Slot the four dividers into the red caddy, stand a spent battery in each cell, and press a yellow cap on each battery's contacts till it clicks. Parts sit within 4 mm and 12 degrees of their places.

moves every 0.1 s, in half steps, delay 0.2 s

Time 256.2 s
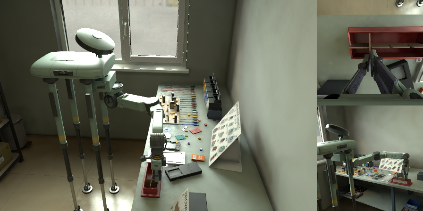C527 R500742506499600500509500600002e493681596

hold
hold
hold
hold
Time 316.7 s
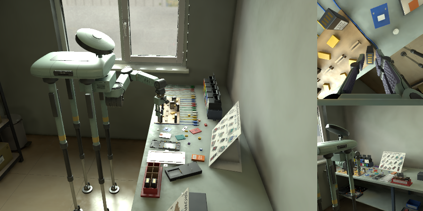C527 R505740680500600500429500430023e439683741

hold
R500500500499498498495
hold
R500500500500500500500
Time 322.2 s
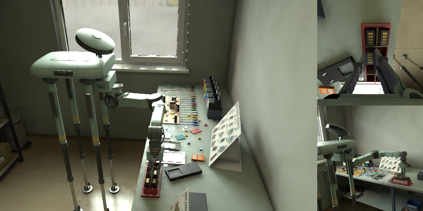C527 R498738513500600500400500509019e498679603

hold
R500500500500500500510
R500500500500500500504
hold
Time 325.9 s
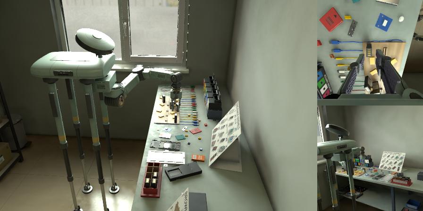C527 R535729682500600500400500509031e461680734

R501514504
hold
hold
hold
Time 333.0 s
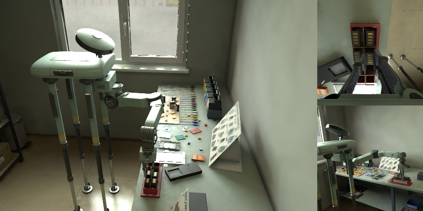C527 R489738513500600500400500508019e497677603

hold
R500502500500500500510
R500500500500500500504
hold
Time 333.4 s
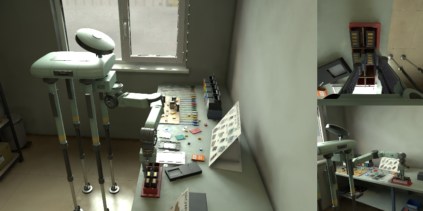C527 R489739513500600500400500508019e497677603

hold
hold
hold
R500482500
R502462506
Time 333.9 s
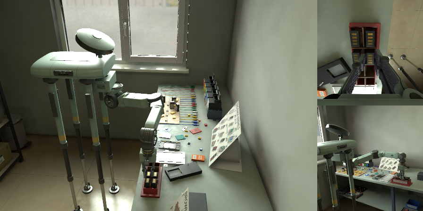C527 R489739513500600500400500508024e497677603

R508446531500498500500
R515444565500496500507
R523462596500494500500
R528484614500494500500
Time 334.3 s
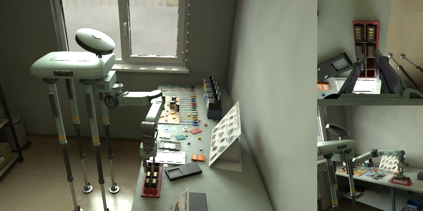C527 R491728522501600500400501506025e500672610

R529498624501494502500
R529500628501494502500
R528500626501492502500
R530500626503492501500
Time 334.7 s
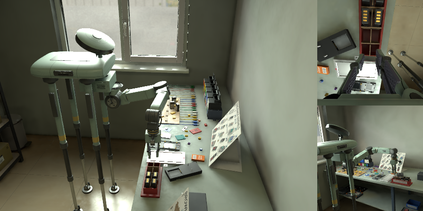C527 R496727546501600499400501502031e509667636

R531500628503492501500
R530500630503492501500
R529500628503490501500e487508630
R528500626501490502500
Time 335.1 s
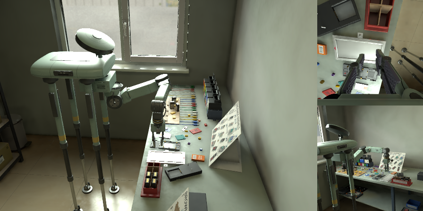C527 R503727573501600499400501496031e509666663

R530500626501490502500
R531500628503490501500
R531500628503492501500
R529500628502490499500
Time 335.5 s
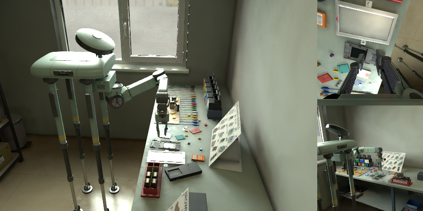C527 R509727600500600499401500488031e502668690

R530500626502490499500
R530500626503490501500
R529500624501490502500
R531500628500490500500
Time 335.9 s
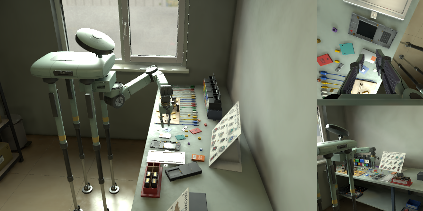C527 R515727627500600500402500481031e488672713

R529500624502492499500
R530500626503492501500
R529498624502492499500
R531498628502490499500
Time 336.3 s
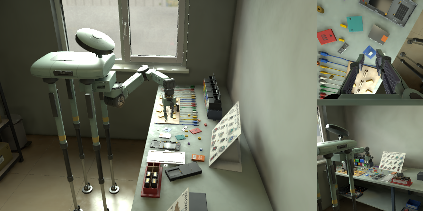C527 R522727658500600499403500474031e470676728

R529500624500490500500
R530500626500492500500
R531500628502494499500
R530500626502494499500e460496514
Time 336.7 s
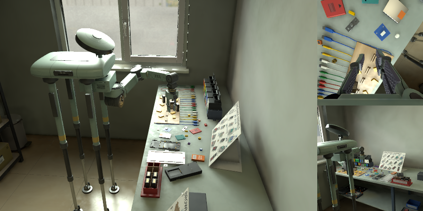C527 R528726681500600499405500468031e457680736

R529500624502494499500e466480507
R530498626502494499500e474482504
R530500619502494499500e488496503
R527504612e499508503
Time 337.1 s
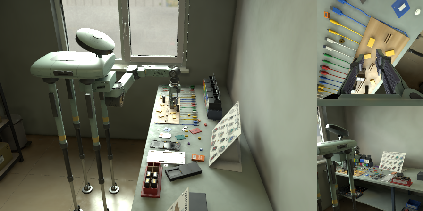C527 R534726708500600499407500464031e449678738

R522516588
R518526568
R512528536
R507524512
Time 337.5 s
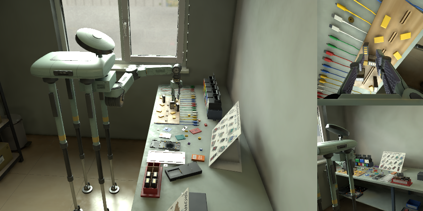C527 R538729729500600499407499463031e449681739

R503514501
hold
hold
hold
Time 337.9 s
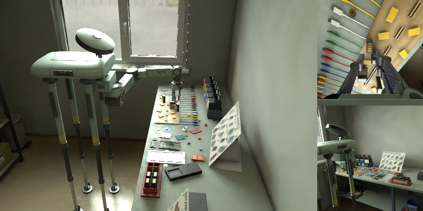C527 R539733731500600500407500463031e449683739

hold
R506502489
R512508476
R513524473
R509536484
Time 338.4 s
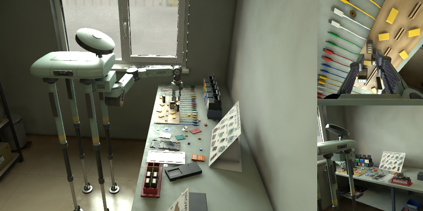C527 R540733728500600500407500463031e451683739

R503532492
R501522497
R502510499
R500504500
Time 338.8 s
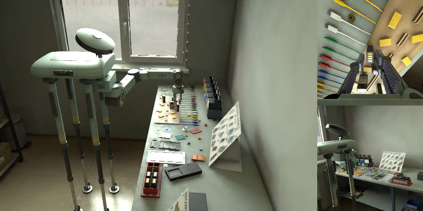C527 R541740726500600500407500463031e452686739

hold
R500500500500500500485
hold
hold
